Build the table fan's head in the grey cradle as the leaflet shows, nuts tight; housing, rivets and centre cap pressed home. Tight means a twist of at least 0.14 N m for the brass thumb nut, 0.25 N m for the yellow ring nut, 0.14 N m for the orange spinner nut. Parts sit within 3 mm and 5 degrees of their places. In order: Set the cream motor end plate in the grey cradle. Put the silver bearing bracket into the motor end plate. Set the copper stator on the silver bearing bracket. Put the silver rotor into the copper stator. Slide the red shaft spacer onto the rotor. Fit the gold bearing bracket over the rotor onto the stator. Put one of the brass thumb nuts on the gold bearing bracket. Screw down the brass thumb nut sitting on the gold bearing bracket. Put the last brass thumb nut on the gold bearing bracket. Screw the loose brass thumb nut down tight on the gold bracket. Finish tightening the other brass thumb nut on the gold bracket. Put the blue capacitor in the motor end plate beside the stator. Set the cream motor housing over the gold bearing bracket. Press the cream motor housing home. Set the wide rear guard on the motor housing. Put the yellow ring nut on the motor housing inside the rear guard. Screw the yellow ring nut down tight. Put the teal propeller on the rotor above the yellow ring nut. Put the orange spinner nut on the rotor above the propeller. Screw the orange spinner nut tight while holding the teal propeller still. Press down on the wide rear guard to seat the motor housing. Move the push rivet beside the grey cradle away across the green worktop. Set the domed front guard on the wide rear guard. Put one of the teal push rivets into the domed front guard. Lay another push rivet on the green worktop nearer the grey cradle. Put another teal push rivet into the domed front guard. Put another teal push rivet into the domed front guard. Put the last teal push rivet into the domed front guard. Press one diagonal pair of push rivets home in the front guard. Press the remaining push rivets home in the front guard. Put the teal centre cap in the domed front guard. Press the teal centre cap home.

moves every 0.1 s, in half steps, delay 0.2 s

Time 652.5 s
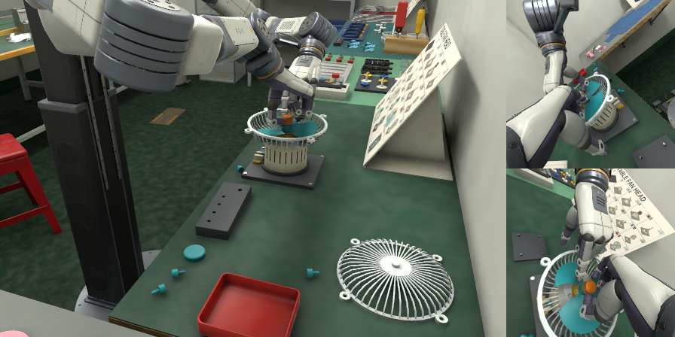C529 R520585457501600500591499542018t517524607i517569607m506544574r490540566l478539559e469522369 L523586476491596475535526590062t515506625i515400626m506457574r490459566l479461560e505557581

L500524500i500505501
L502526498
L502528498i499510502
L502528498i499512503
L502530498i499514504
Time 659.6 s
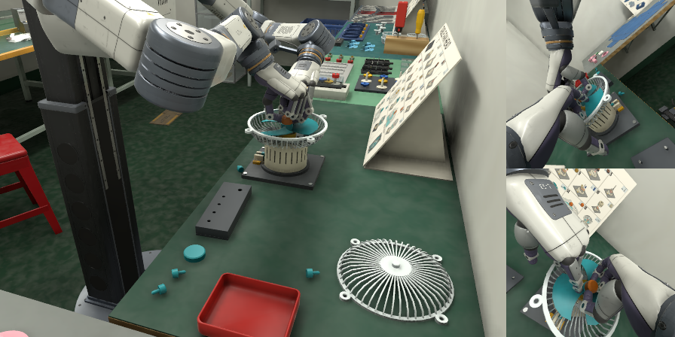C529 R519585457500600500597500476009t519530607i518562608m507545563r490543555l478542550e477533381 L522588476489594468536534587063t515506625i515399625m506457574r490459566l479461560e503559582

Rt499493499i499507499m500499503r500498502l500499501
Rt499494500i497506500m500499507r500498506l501498505
Rt500499500m500499509r500500505l501497505
Ri497501500r500499504l501498505
Rm500500505r500500502l500500502
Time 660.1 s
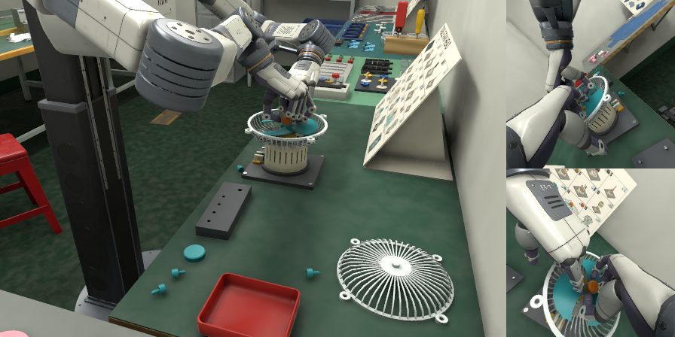C529 R519585457500600500597500477019t517522607i519570608m507544567r490541559l478541553e477533381 L522588476489594468536534587063t515506625i515398625m506457574r490459566l479461560e503559582

Rr500500502l500500502
Rr500500502
Rr500500502l501500502
Rr500500502
Rr500500502l501500502
hold
R506504497500492500500
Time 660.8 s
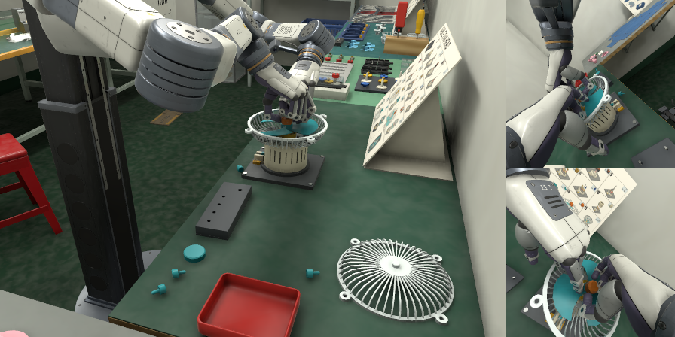C529 R519585457500600500597500477018t517524607i517570608m507543574r490541564l479540558e477533381 L522588476489594468536534587063t515506625i515398625m506457574r490459566l479461560e503559582

R506504497500462500500r500499501e485474471
R506504495500432502500
R505504493500418502500
R506504495502414502500
R508504495502412500500e470448459
R508504495502420500500e483446474
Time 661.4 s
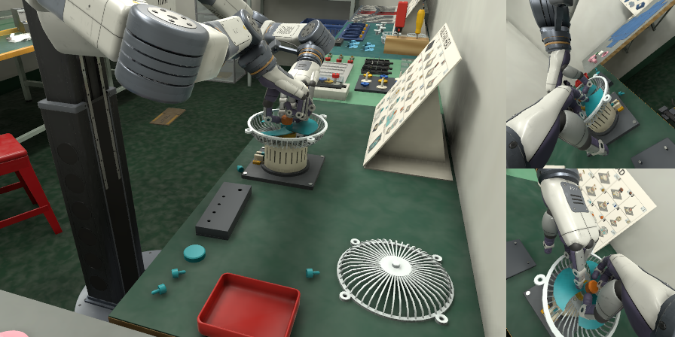C529 R519585457499600499599501515018t517524607i517570608m507543574r490540566l479539559e472527373 L522588476489594468536534587063t515506625i515398625m506457574r490459566l479461560e503559582

R510502495502452500500e492462485
R512502495502480502500
hold
R508504497
hold
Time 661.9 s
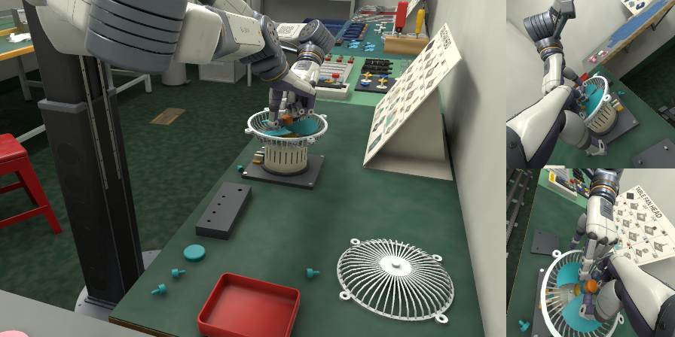C529 R519585457500600500578500563018t517524607i517570608m507543574r490540566l479539559e469517368 L522588476489594468536534587063t515506625i515398625m506457574r490459566l479461560e503559582

hold
Rt500501500i500499500
R506504497500502500500t500505500i500495500
hold
Ri500495500
R506504497500502500500t500498499i501495500
R506504497500508500500i501495500
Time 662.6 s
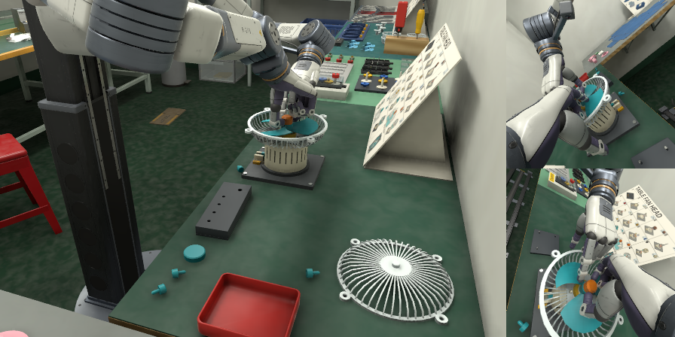C529 R520585457500600500578500562013t517527607i517566608m507543574r490540566l479539559e469517368 L522588476489594468536534587063t515506625i515399625m506457574r490459566l479461560e503559582

R506504497500514500500i501495500
R504504498500518500500i500499500
R504504498500520500500t501508498i501493496m500500499r500500499l500500499
R504504498500520502500t501513496i502490494m500500497r500500497l500500497
R506504497502520502500t501510497i502492495l501500497
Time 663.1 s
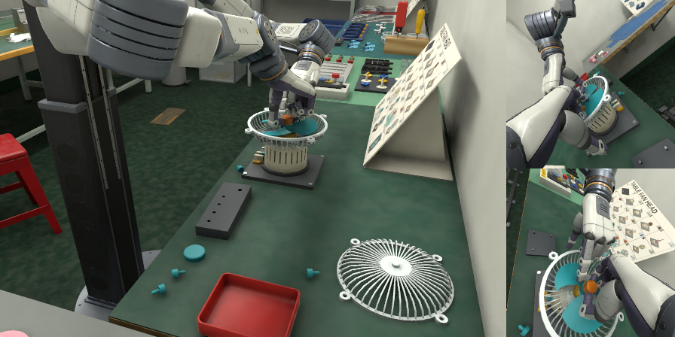C529 R520585457501600500583500556013t517525606i518561608m507543574r490540566l479539559e469520368 L522588476489594468536534587063t515506625i515398625m506457574r490459566l479461560e503559582

R506504499502520500500t501510496i502490495m500500497r500500497
R506504499500520500500t501510496i501488494m500500497r500500497l501501498
R506504499500518500500t502512495i502486493m500500497l500500498
R508504499500520500500t503514493i503484490m500500497r500500497l500500498
R508506499500520500500t503516492i504482489m500500497r500501497l500500498
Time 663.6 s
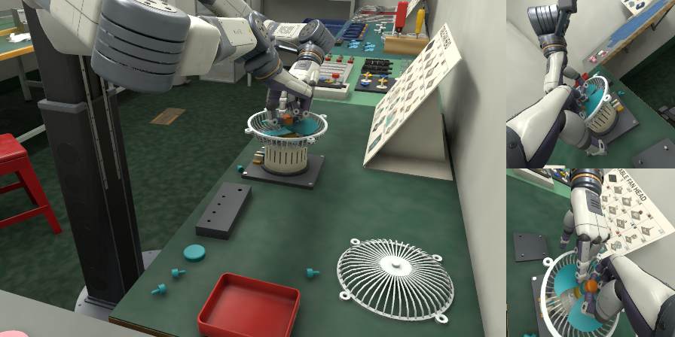C529 R519585457500600500592500540009t516529607i518562608m507544570r490540562l479540556e469523369 L522588476489594468536534587063t515506625i515399625m506457574r490459566l479461560e503559582

R506506501500520500500t503518490i503480487m500500497l500501498
R506506499500520500500t504520489i505479486m500500497r500501497l500501498e511506511
R508506499500520500500m500500497r500501498l500501498
R508506499500518502500m500501498r500501498
R508506499500518502500r500501499l500501499
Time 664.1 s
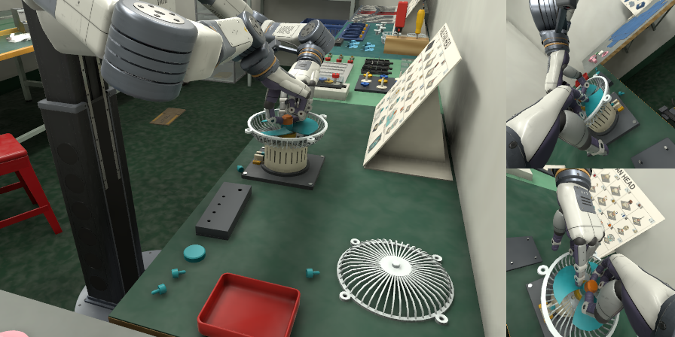C529 R519585457501600500597499523009t516529607i518562609m507544565r490541558l478541553e471526372 L522588476489594468536534587063t515506625i515399625m506457574r490459566l479461560e503559582

R508506499500520500500
R508506499500520500500m500501499r500501499
R508506499500520500500
R508506499500520502500
R508506499500516502500
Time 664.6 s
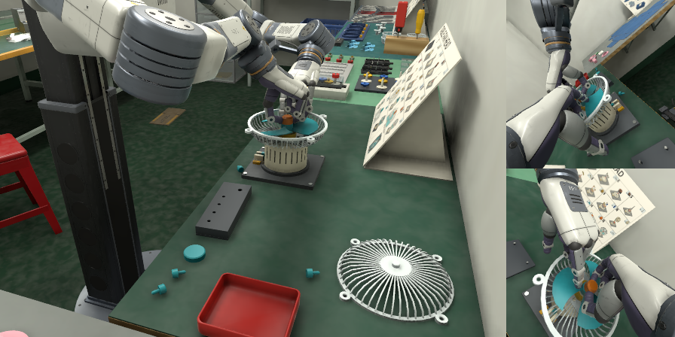C529 R519585457501600500600499507009t516529607i518562609m507545563r490542556l478542551e473529375 L522588476489594468536534587063t515506625i515399625m506457574r490459566l479461560e503559582

R508506499500510500500
R508506499500506500500
R508506499500506500500
R508506499500506502500
R508506499500508502500 Li502535502
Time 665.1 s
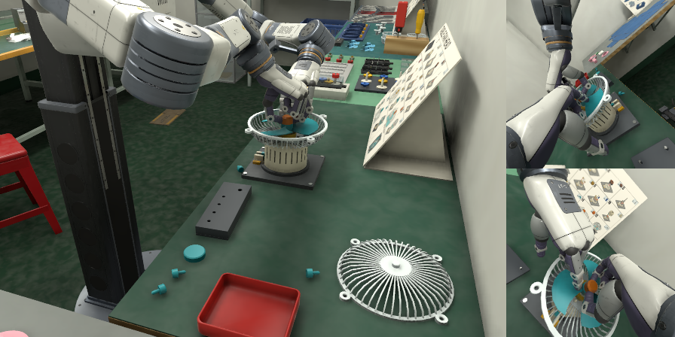C529 R519585457501600500600499495009t516529607i518562609m507545562r490542556l478542551e474531377 L522588476489594468536534587063t515506625i515399625m506457574r490459566l479461560e503559582

R508506499500512500500
R508506499500516500500
R508506499500514500500
R508506499500510502500e509500509
R508506499500508502500
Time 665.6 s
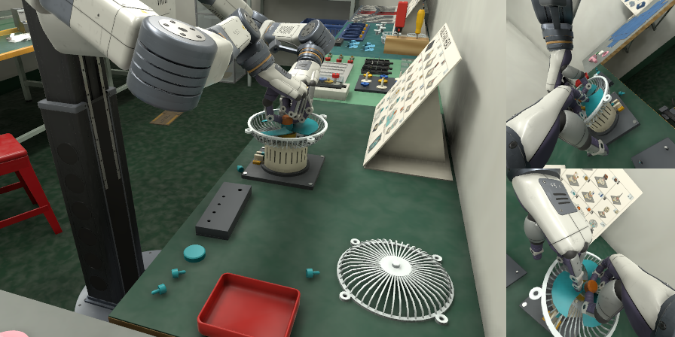C529 R519585457501600500599499486009t516529607i518562609m507545562r490542556l478542551e475532379 L522588476489594468535534587063t515506625i515399625m506457574r490459566l479461560e503559582

R508506499500506502500
R508506499500506500500
R508506499500506500500
hold
R508506499500502502500 Li501535502
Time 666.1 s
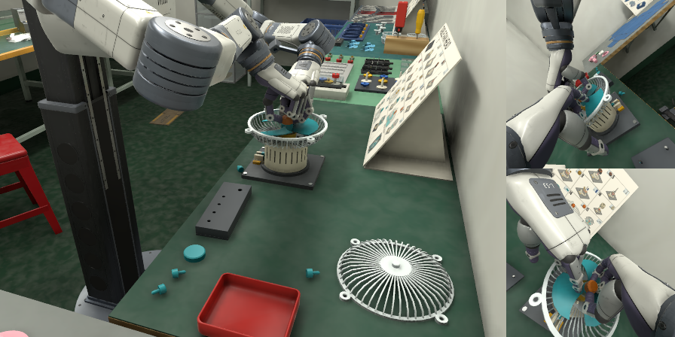C529 R519585457501600500598499479009t515529607i518562609m507545562r490542556l478542551e477533381 L522588476489594468535534587063t515506625i515399625m506457574r490459566l479461560e503559582

hold
hold
R506504497
hold
Rt506520488r499501500
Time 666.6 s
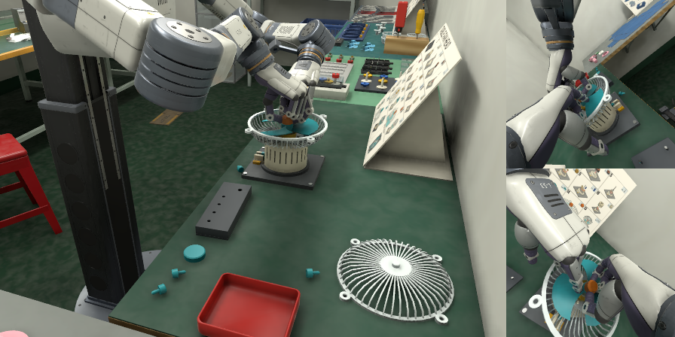C529 R519585457501600500597499477009t515529607i518562609m507545562r490542556l478542551e477533381 L522588476489594468535534587063t515506625i515399625m506457574r490459566l479461560e503559582

hold
R506504497
hold
hold
hold
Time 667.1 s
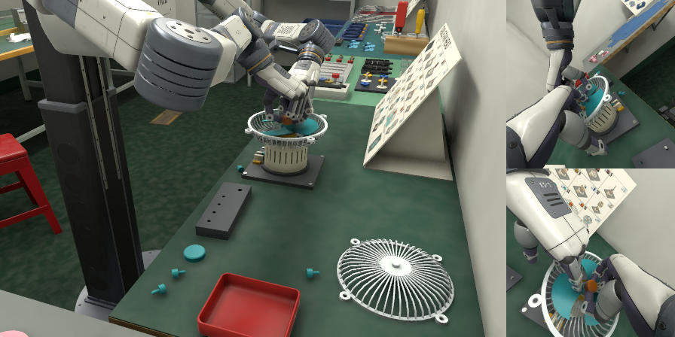C529 R519585457500600500597499477009t517529607i518562609m507545562r490543556l478542551e477533381 L522588476489594468535534587063t515506625i515399625m506457574r490459566l479461560e503559582

Rt503515493i503484491
Rt501505498i501495498
Rt500499500i499501500
Rt499496500i497503500
Rt499494500i498507500m500500501
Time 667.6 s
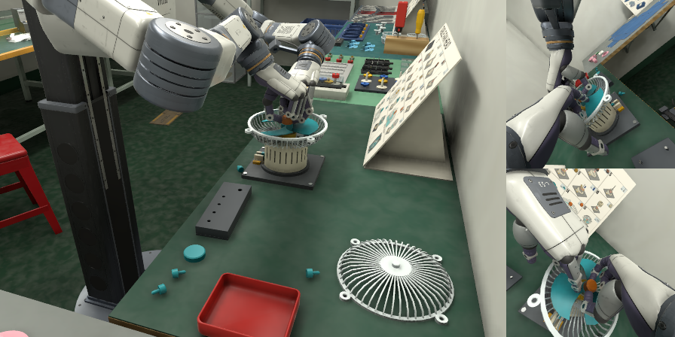C529 R519585457500600500597499477009t517529607i520562609m507545562r489543556l478542551e477533381 L522588476489594468535534587063t515506625i515399625m506457574r490459566l479461560e503559582

Rt500492501i499509499m500499505r500500503l500500503
Rt500496499i499506499m500499506r500498506l501498505 Li500536502
Rt501500499i500502499m500500506r500499504l500499503
Rt500503498m500500506r500498506l501498505 L506542501
Rm500499505
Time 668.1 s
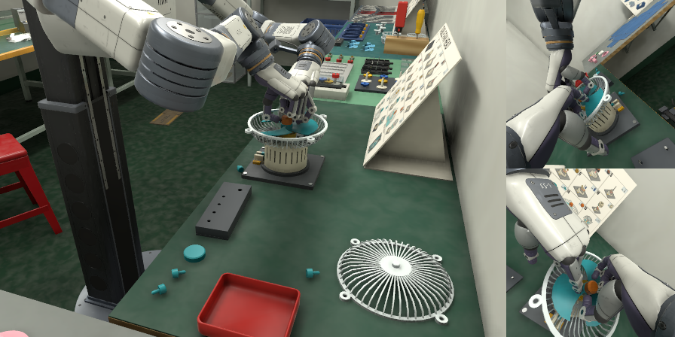C529 R519585457500600500597500477021t517521607i517571608m507544567r490542560l478541555e477533381 L522588476489594468536534587063t515506625i515398625m506457574r490459566l479461560e503559582

Ri500499500m500499504r501498503 Li501536502
Rr500500502l500500502
hold
Rm500500501
Rr500500501
Rl501500500
R506504497500480500500
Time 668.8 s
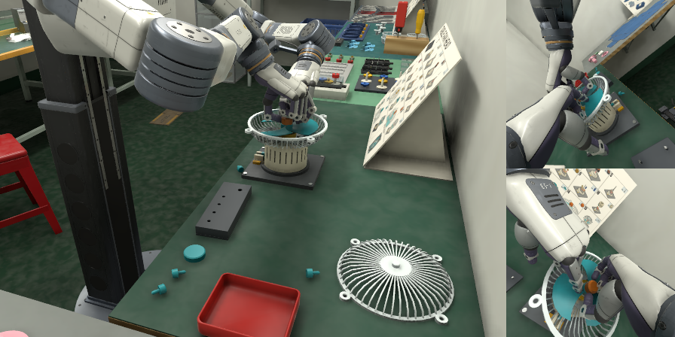C529 R519585457500600500597500477017t516524606i517569608m507544574r490540566l478539560e477533381 L522588476489594468536534587063t515506625i515398625m506457574r490459566l479461560e503559582

R508506499500446502500
R508506497500422502500e464460445
R506504495502414502500e463452447
R506504495502412502500
R506504495502412502500
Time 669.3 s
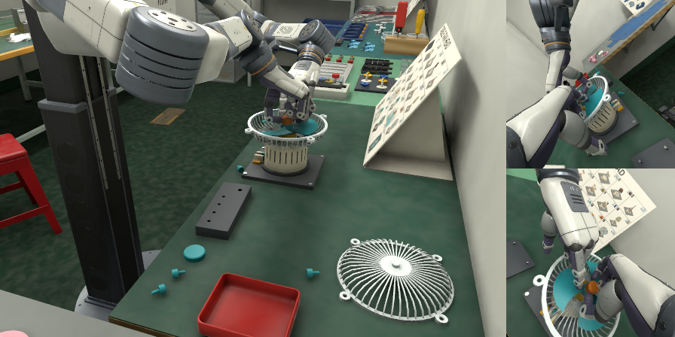C529 R519585457500600499599500515017t516524606i517569608m507543574r490540566l479539560e473529375 L522588476489594468536534587063t515506625i514398625m506457574r490459566l479461560e503559582

R508504497502434500500
R512504497504468500500 Li502536502
R512504497e502488500
hold
R506504497500500502500
